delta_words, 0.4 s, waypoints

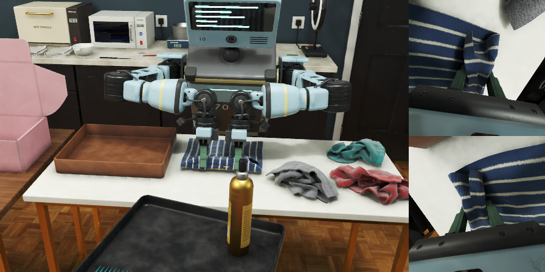R 4 650 1174, -2 96 -27, 10 27 96, 39. L 116 651 1162, -2 97 -26, -10 -26 -96, 39. Base. Camera 1477, 0 43 90, 100 -1 0

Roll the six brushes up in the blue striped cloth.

R right 1 up 6 tipnear 12 tipleft 1 close 7 L up 7 near 2 tipnear 13 tipleft 1 close 6 B500500500
